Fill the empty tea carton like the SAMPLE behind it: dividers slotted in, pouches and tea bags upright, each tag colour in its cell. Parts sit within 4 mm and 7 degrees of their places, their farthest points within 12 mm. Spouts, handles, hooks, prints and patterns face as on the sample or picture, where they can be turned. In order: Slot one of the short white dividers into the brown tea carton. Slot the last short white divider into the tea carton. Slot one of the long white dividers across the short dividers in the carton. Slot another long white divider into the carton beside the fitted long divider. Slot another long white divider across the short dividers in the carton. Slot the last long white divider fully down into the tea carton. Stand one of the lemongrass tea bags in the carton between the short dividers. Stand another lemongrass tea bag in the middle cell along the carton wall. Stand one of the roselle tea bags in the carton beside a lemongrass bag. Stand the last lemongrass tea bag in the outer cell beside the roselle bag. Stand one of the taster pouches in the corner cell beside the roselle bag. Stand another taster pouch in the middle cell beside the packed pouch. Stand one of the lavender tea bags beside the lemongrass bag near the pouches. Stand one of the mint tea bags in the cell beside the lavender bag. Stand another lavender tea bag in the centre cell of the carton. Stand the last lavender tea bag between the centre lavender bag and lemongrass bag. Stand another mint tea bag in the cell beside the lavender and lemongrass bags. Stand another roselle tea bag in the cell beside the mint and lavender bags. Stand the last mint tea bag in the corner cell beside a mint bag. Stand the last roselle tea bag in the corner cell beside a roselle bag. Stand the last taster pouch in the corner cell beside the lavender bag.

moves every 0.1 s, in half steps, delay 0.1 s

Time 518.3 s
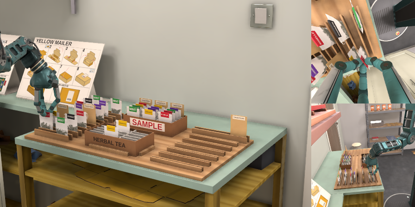C516 R401637696499600500400499491003t500491653i511506653m493504652e376575629

R501444498
R504432497
R516426495
R531428490498502499500
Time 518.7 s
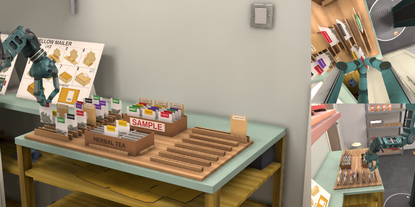C516 R402624696500600500400500491000t500493652i509505653m494504652e376575630

R555440480497504501500
R576456471497506501500
R591476463497508501500
R599492461496508498500
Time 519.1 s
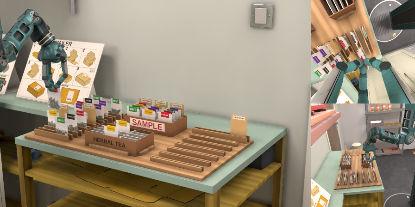C516 R415612691499600499400499494000t500493652i509505652m494504652e378575631

R602500460496508498500
R602502460496508498500
R604502461496506498500
R603502463496506498500
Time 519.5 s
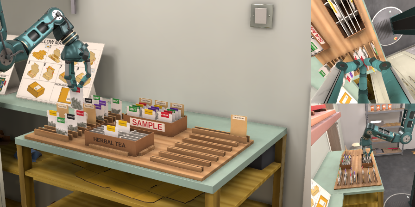C516 R437612682499600496400499500000t500493652i509505652m494504652e384574634

R595510464496508498500
R582522468496506498500
R553540479498504499500
R524550490
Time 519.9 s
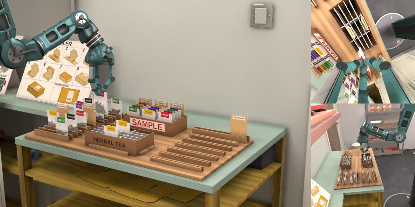C516 R457615675499600494400499505000t500493652i509505652m494504652e391573637

R505536498
R500516500
R497506501
hold
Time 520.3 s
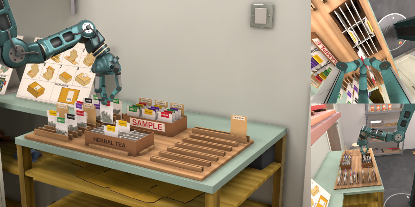C516 R458622674499600494400499506000t500493652i509505652m494504652e391573637

R500500500
hold
R500500500
R498508499501502498500
